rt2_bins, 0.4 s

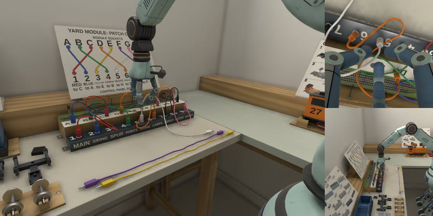R 550 6 114, 0 -3 -100, 23 97 -3, 22, tips 0 -20 146, 16 9 146, -16 9 147. Base. Camera -39 349 326, 76 -56 -33, -58 -81 4

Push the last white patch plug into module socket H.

0 93 97 156 87 135 137 216 128 130 128 128 128 128 128 128 128 128 128 128
